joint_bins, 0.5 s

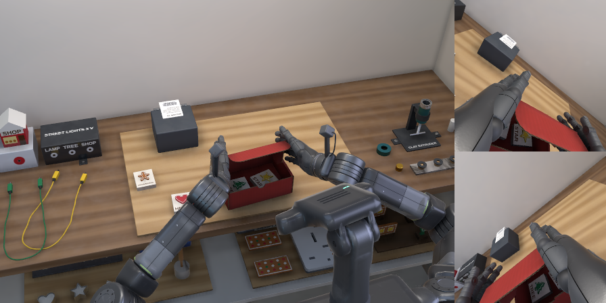R joints 74 42 -50 115 -141 59 -53, 616 -73 975, 38 88 -29, 86 -45 -22, 29, tips 55 104 74, 27 143 96, 3 153 102, -19 143 100, -40 123 85. L joints 77 29 -53 107 -141 58 -58, 620 -21 976, 26 -92 -29, -92 -32 22, 29, tips 56 -104 74, 27 -143 97, 4 -153 102, -27 -142 100, -39 -121 87. Torso joints 153. Base. Camera -382 370 1986, 70 -24 -67, -32 -95 0

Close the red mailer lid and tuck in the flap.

136 150 110 127 164 101 50 77 128 128 128 128 128 128 129 128 128 129 129 126 128 128 128 136 150 109 129 161 104 54 77 128 128 128 128 128 128 128 128 128 132 127 127 128 128 128 128 128 128 128
